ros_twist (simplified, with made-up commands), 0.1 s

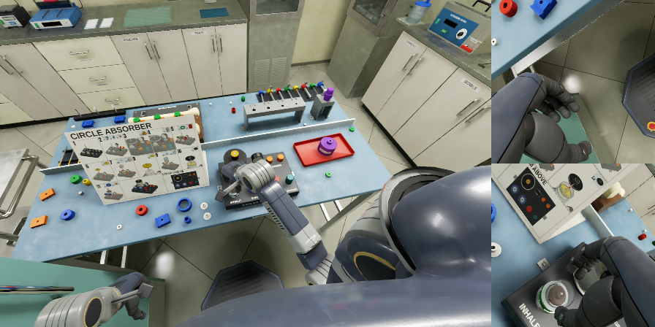R 421 -78 110, 0 0 -100, 95 31 0, 44, tips 15 17 124, 24 76 125, 6 76 125, -10 40 66, -22 39 60. L 157 252 93, -47 0 -88, -88 0 47, 40, tips 15 -19 124, 21 -74 125, 4 -74 126, -12 -75 122, -27 -77 109. Base. Head -18 56. Camera 98 -21 738, 53 -17 -83, -31 -95 0

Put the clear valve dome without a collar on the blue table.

right_twist: {linear: {x: -0.001, y: -0.008, z: -0.065}, angular: {x: 0.00, y: 0.00, z: 0.00}}
right_gripper: {position: 0.043}
right_thumb: {thumb_x: 0.000, thumb_y: 0.000, thumb_z: 0.000}
right_index: {index_x: 0.000, index_y: 0.000, index_z: 0.000}
right_middle: {middle_x: 0.000, middle_y: 0.000, middle_z: 0.000}
right_ring: {ring_x: 0.000, ring_y: 0.000, ring_z: 0.000}
right_little: {little_x: 0.000, little_y: 0.000, little_z: 0.000}
left_twist: {linear: {x: 0.000, y: 0.000, z: 0.000}, angular: {x: 0.00, y: 0.00, z: 0.00}}
left_gripper: {position: 0.040}
left_thumb: {thumb_x: 0.000, thumb_y: 0.000, thumb_z: 0.000}
left_index: {index_x: 0.000, index_y: 0.000, index_z: 0.000}
left_middle: {middle_x: 0.000, middle_y: 0.000, middle_z: 0.000}
left_ring: {ring_x: 0.000, ring_y: 0.000, ring_z: 0.000}
left_little: {little_x: 0.000, little_y: 0.000, little_z: 0.000}
cmd_vel: {linear: {x: 0.000, y: 0.000}, angular: {z: 0.00}}
head: {pan: 0.00, tilt: 0.00}
